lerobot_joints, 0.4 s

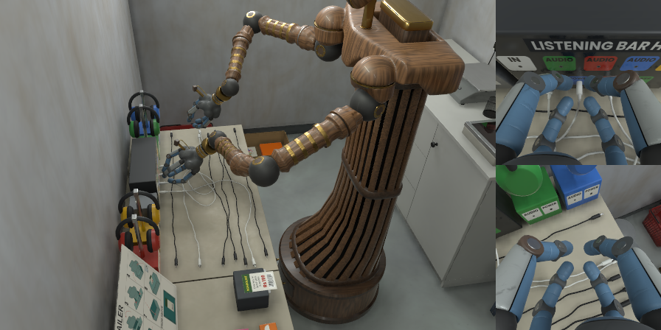R joints 56 91 -115 124 32 -76 -117, 706 -317 162, 62 -25 -74, -76 -44 -49, 30, tips 0 -25 179, 25 0 179, 0 25 179, -25 0 179. L joints 24 70 -108 94 12 -71 -130, 842 -3 91, 81 0 -59, 42 -70 57, 31, tips 0 25 179, 25 -1 179, 0 -25 179, -26 0 179. Torso joints 415. Base. Camera 723 1539 1381, -12 -76 -63, -99 15 1
{"right_j1.pos": 55.8, "right_j2.pos": 91.3, "right_j3.pos": -115.4, "right_j4.pos": 124.4, "right_j5.pos": 32.1, "right_j6.pos": -76.4, "right_j7.pos": -116.5, "right_grip.pos": 15, "right_thumb_x.pos": 0.0, "right_thumb_y.pos": -24.8, "right_thumb_z.pos": 178.7, "right_index_x.pos": 24.8, "right_index_y.pos": 0.3, "right_index_z.pos": 178.6, "right_middle_x.pos": -0.1, "right_middle_y.pos": 25.1, "right_middle_z.pos": 179.0, "right_ring_x.pos": -24.8, "right_ring_y.pos": 0.3, "right_ring_z.pos": 178.6, "left_j1.pos": 23.8, "left_j2.pos": 70.5, "left_j3.pos": -107.5, "left_j4.pos": 94.3, "left_j5.pos": 11.6, "left_j6.pos": -70.6, "left_j7.pos": -129.9, "left_grip.pos": 16, "left_thumb_x.pos": 0.0, "left_thumb_y.pos": 25.1, "left_thumb_z.pos": 178.7, "left_index_x.pos": 24.6, "left_index_y.pos": -0.5, "left_index_z.pos": 178.7, "left_middle_x.pos": -0.3, "left_middle_y.pos": -25.4, "left_middle_z.pos": 179.1, "left_ring_x.pos": -25.8, "left_ring_y.pos": 0.0, "left_ring_z.pos": 178.8, "t1.pos": 415.1, "forward.pos": 0.0, "left.pos": 0.0, "turn_left.pos": 0.0}

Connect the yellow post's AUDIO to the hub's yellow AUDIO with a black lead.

{"right_j1.pos": 53.6, "right_j2.pos": 90.1, "right_j3.pos": -114.2, "right_j4.pos": 121.6, "right_j5.pos": 35.2, "right_j6.pos": -80.1, "right_j7.pos": -114.1, "right_grip.pos": 15, "right_thumb_x.pos": 0.0, "right_thumb_y.pos": -25.6, "right_thumb_z.pos": 179.4, "right_index_x.pos": 24.8, "right_index_y.pos": 0.3, "right_index_z.pos": 179.0, "right_middle_x.pos": 0.0, "right_middle_y.pos": 25.0, "right_middle_z.pos": 179.1, "right_ring_x.pos": -24.5, "right_ring_y.pos": 0.2, "right_ring_z.pos": 178.8, "left_j1.pos": 27.8, "left_j2.pos": 71.1, "left_j3.pos": -104.4, "left_j4.pos": 102.1, "left_j5.pos": 16.6, "left_j6.pos": -83.4, "left_j7.pos": -126.4, "left_grip.pos": 16, "left_thumb_x.pos": 0.0, "left_thumb_y.pos": 24.7, "left_thumb_z.pos": 178.7, "left_index_x.pos": 24.7, "left_index_y.pos": -0.4, "left_index_z.pos": 178.6, "left_middle_x.pos": -0.3, "left_middle_y.pos": -25.2, "left_middle_z.pos": 179.1, "left_ring_x.pos": -25.4, "left_ring_y.pos": -0.1, "left_ring_z.pos": 178.7, "t1.pos": 415.1, "forward.pos": 0.2, "left.pos": 0.0, "turn_left.pos": 0.0}
